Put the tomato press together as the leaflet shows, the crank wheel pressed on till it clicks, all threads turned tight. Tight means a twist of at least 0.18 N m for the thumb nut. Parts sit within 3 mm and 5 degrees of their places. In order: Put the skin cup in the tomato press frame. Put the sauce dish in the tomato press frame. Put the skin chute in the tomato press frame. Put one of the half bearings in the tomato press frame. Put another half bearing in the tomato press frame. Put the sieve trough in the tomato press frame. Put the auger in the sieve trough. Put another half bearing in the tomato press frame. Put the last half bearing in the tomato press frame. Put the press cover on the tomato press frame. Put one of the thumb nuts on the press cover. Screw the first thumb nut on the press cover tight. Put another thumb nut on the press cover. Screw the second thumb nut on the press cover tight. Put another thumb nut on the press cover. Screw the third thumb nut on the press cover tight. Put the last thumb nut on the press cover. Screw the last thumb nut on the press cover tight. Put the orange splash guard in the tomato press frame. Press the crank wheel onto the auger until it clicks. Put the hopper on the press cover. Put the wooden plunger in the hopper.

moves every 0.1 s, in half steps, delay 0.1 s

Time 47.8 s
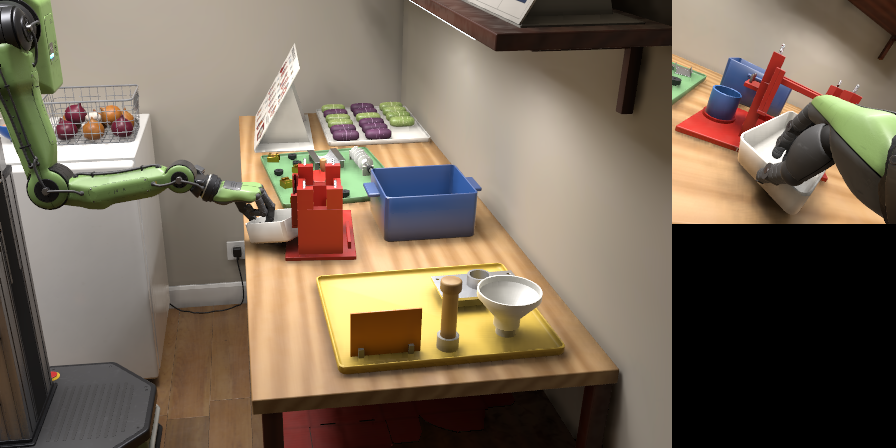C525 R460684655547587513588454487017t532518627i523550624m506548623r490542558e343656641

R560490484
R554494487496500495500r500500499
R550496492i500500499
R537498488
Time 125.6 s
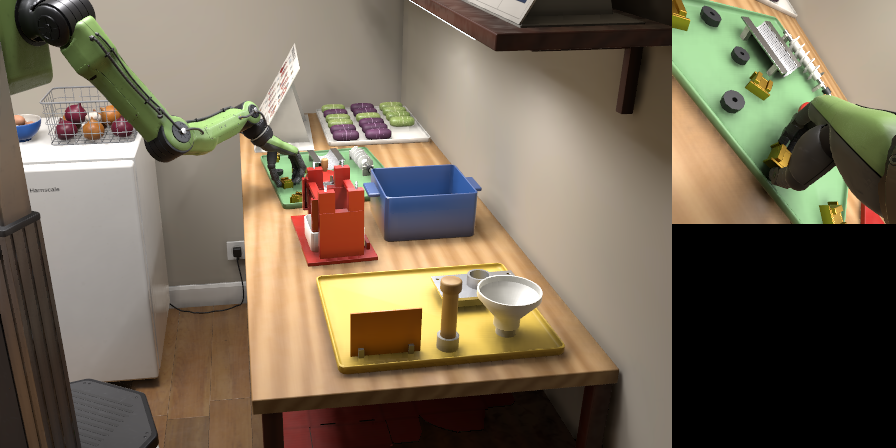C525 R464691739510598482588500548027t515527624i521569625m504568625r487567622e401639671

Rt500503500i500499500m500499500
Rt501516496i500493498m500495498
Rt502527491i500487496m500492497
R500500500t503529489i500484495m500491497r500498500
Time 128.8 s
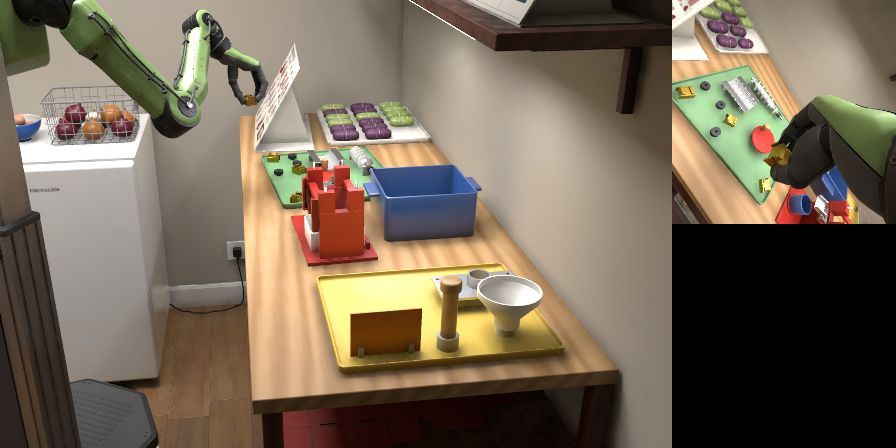C525 R442632736514597479589497546022t515529624i520567625m504566625r487561622e406625673

hold
hold
R498464499506496491500
R501436496512494481500t501517495i500490497m500493497
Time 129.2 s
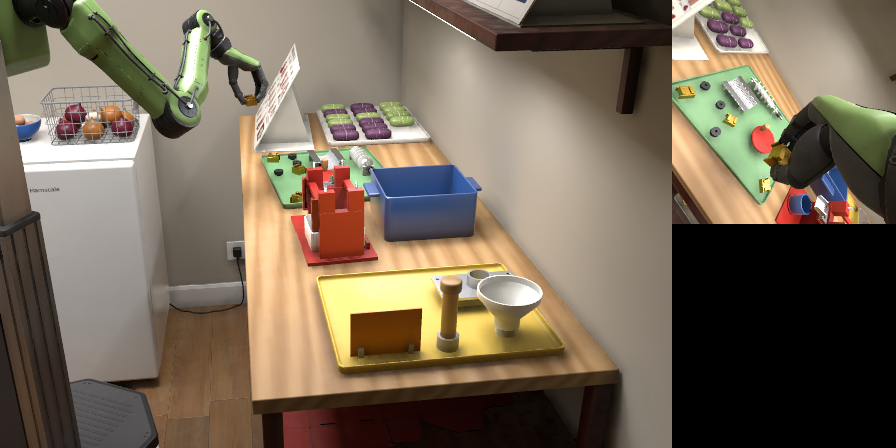C525 R442632736514597479589497546022t515529624i521566625m504566626r487561622e407624673

R515440478512496475500t501516495
R532468459507498473500i500491498
R548504444497502475500t500515496
R559532433492504477500t500517496
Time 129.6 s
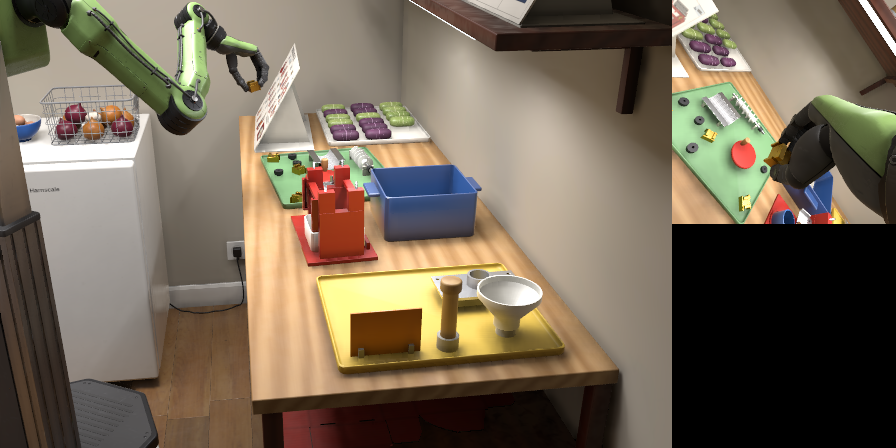C525 R447622731533594486585477548022t515529624i521567625m504566625r487561622e414617659

R565546429489502478500
R563548428487498480500t501516496m501494498
R557548433486490481500t500513496i500493498m501495498
R551548437484480485500t500508498i500496499m500496499
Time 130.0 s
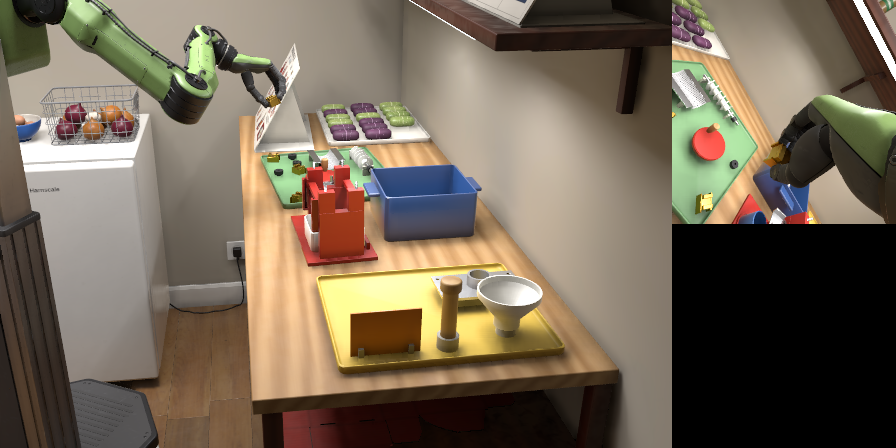C525 R461631716546586479581469550022t515529625i521566625m504566625r487561622e422599637

R543552453484472491500t500506498i500497499
R533556470485468500500
R529560486485468509500e537386532
R528564494486468514500t500510497i500495499e520438530
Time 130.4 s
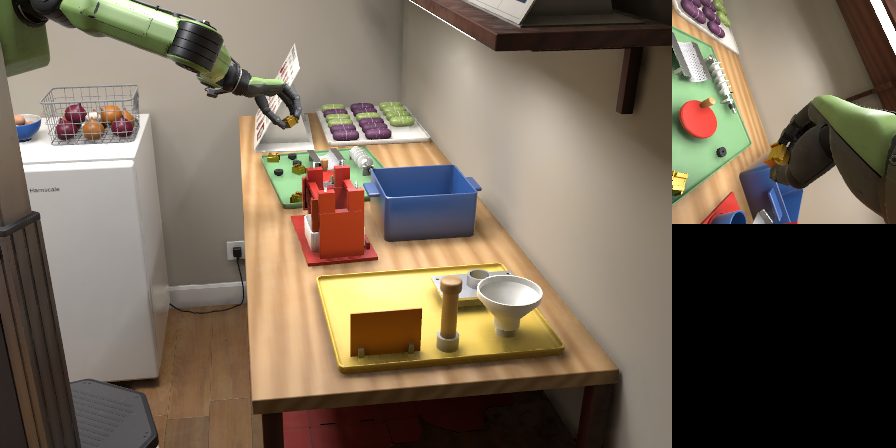C525 R471642707554582480567472569023t515528624i521567625m504566625r487561622e431569636

R534562496489470517500t500515496i500493498m501495498
R542556491493470519500t501518495i500491498m501494498
R552542489495470517500t501519494i499490497m500493497
R557532486497470518500
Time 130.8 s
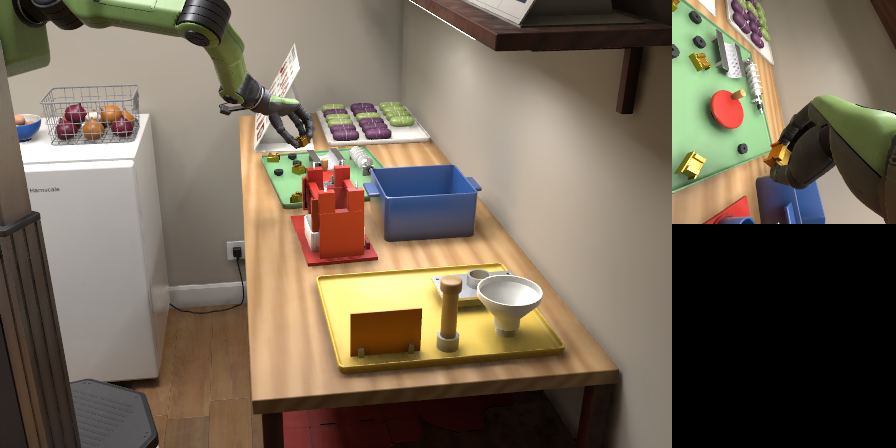C525 R479654706548586485553485584022t515529624i521566625m504566626r487561622e433565638

R557520482500470517500t501517495
R553510476500470515500
R548502467501470513500
R542494459501470513500
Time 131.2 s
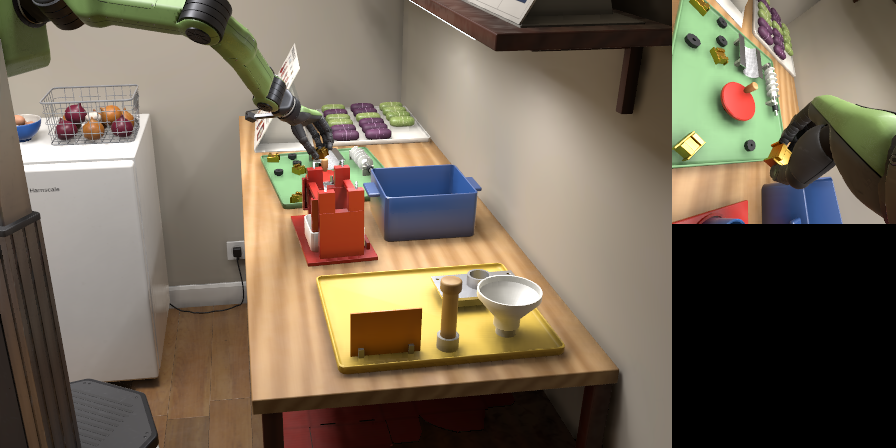C525 R492658700539592495532492594022t515529624i520566625m504566625r487561622e433565638

R537486452503470514500
R531478445503470514500
R523470442503470514500
R516462438504472512500t500516496i500491498m501493498
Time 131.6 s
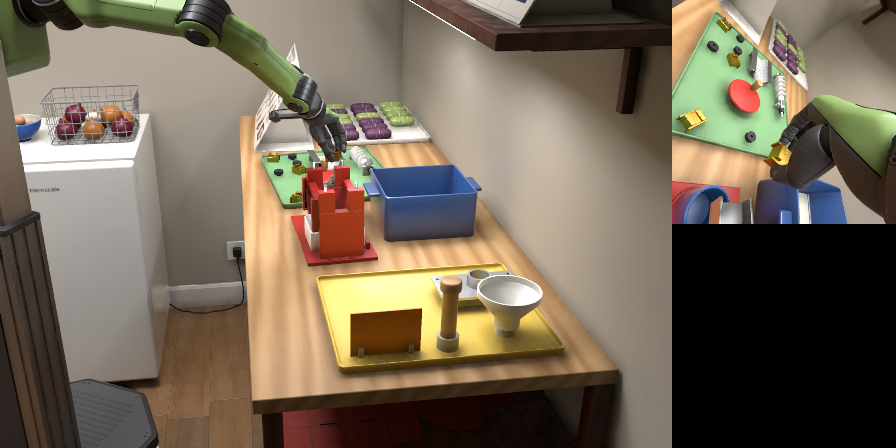C525 R498655691531595503514492599022t515529624i520566625m503566625r487561622e432566638

R509454435506472513500
R501448429506470513500
R493442426506470513500t500514496i500492498m500494498
R485440425506472511500t500512497i500494499
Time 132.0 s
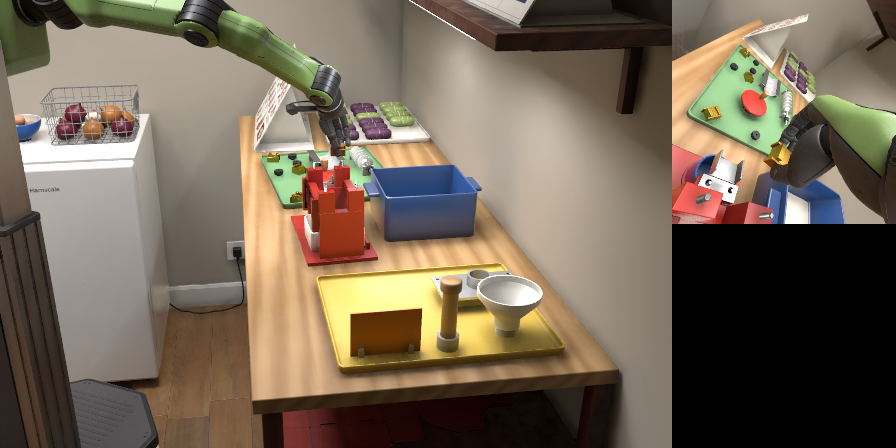C525 R499644675519597513491488599022t515529625i521566625m504566626r487561622e432566637

R479464433505478509500t500509497i500495499m500495498
R477498444502484501500t500508498i500496499
R483536467500494496500t500506498i500497499m501496498
R489556489497504492500t500508498i500496499
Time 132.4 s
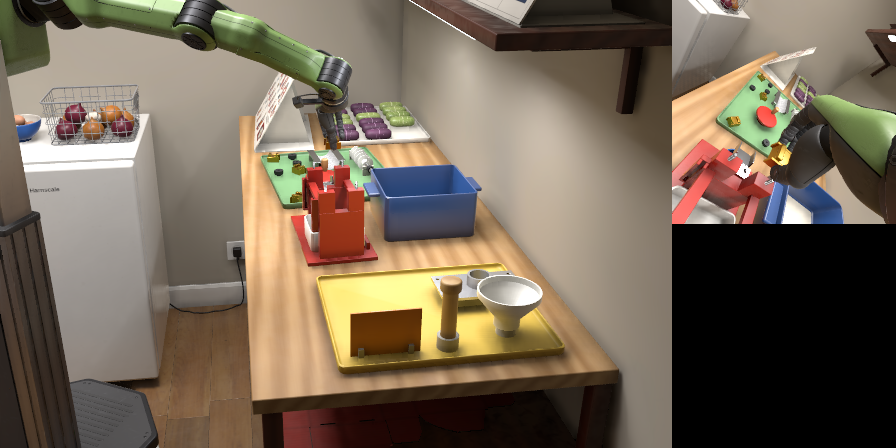C525 R495640664516597518480485597023t515528624i521566625m504566625r487561622e431569634

R494544500t500510498i500495499m500495499
R499516502497502497500t501515496i500493498m500494498
Rt501518495i500491498m500493498
Rt501516495
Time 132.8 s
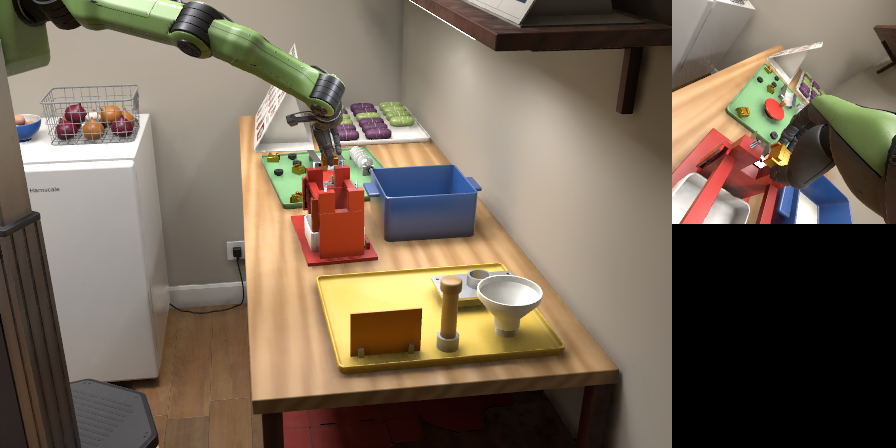C525 R495648663520597516482488598023t515529624i521566625m504566625r487561622e430570633

Rt501515496i500492498r500499500
Rt501513497i499493498
R498502499503498499500t500511498i499494499m500494498
R496508500504496495500t500510498i499495499
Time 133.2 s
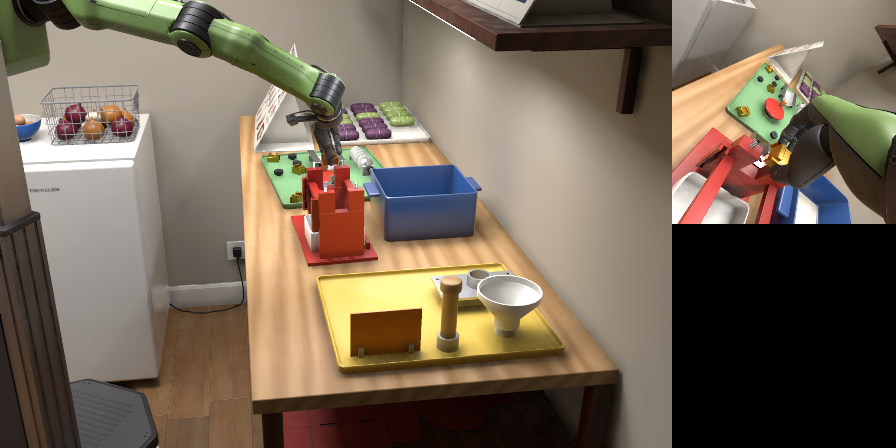C525 R495648663520597516482488598023t515529625i521566625m504566625r487560622e430570633

R496512500504496495500t500509498i500496499m500495498
R497512501502498494500t500507498i500497499m500496498
R498510499t500505499m500497499
R497508501i500498499
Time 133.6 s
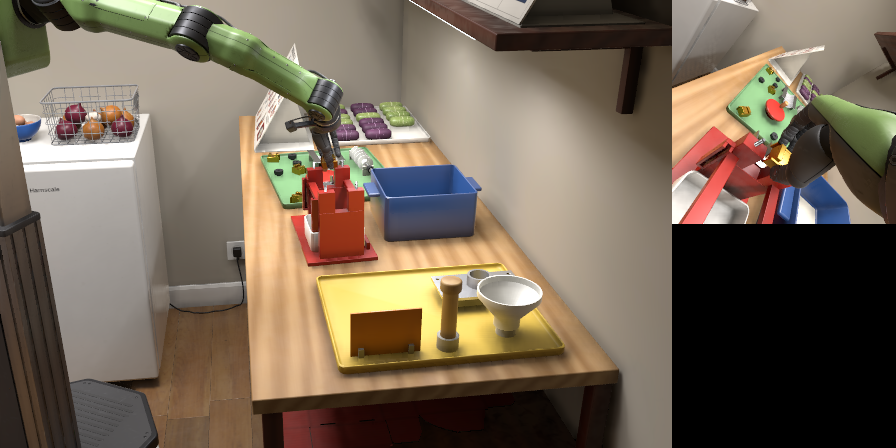C525 R494650663523596518479486597023t515528625i521566625m504566625r487560622e429573632

hold
R494502504
R491502505499500504500t501509498i500497500
R493504506497500503500t501511497i500496499m500496499
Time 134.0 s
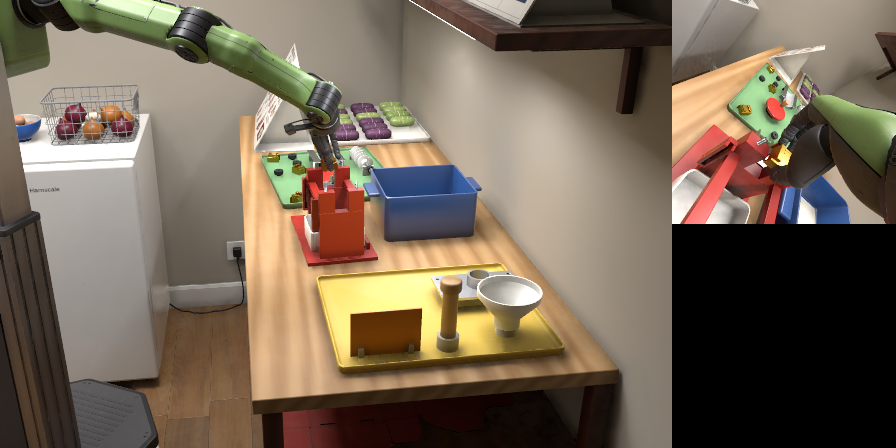C525 R493651664523596518479486597024t515527625i521566625m504566625r487560622e429573632

R499502504491500501500
R500502504487500499500t501509498
R500502504487500501500
R501504503487500501500t501511497i500495499
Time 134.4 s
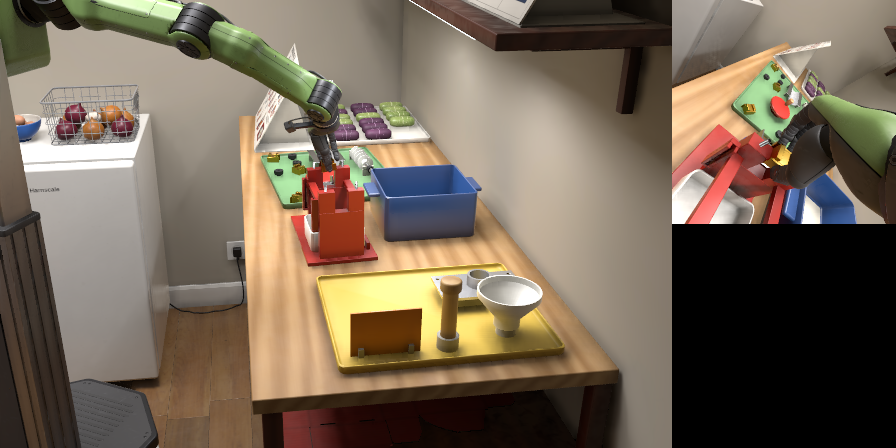C525 R493652664522597512479493598023t515528625i521566625m504566626r487560622e430569633

R501504503489500500500
R502502501m501495498
hold
hold
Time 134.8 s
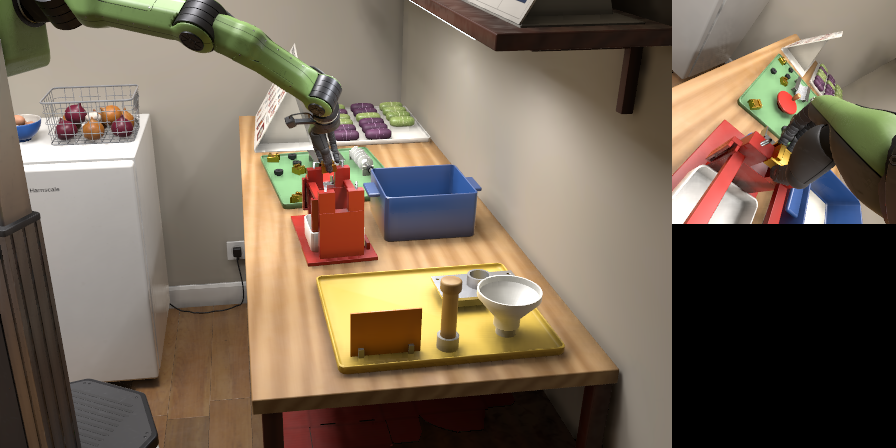C525 R493653664522597506479499598023t515529624i521567625m504566626r487560622e431568635

Rt501511497i500494499
Rt501512497m500494498
hold
R500508500t501511497e501510503
R500524500t501510497m500495498e501526503
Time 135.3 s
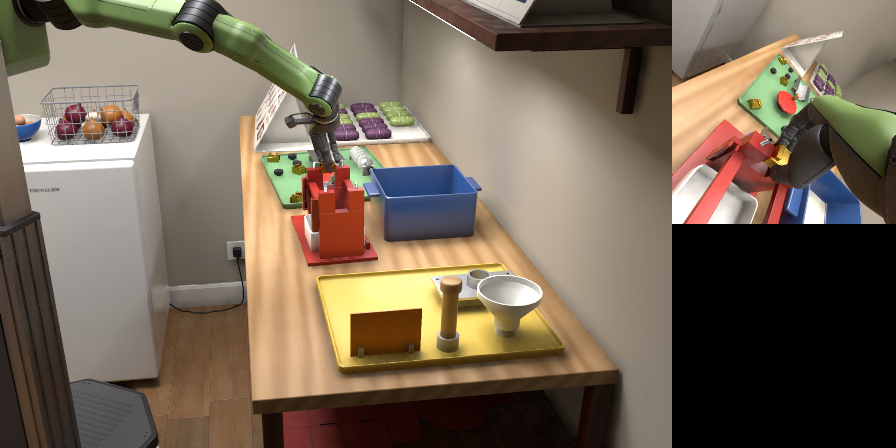C525 R493653664522597506479499598023t515529624i521566625m504566626r487560622e431568635

R500540500t501509498i499495499e500538500
R500544500i499496499r500499500e500544500
R500538500r501497499e502540501
R501522498e501524503
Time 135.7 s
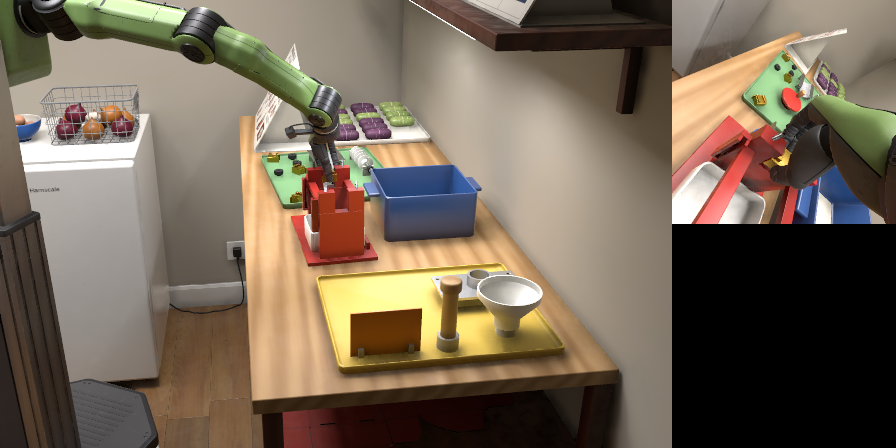C525 R493661664522597506479499598023t515528625i520566625m504566625r487562622e431577635

Rt501510498
R498500499
hold
hold
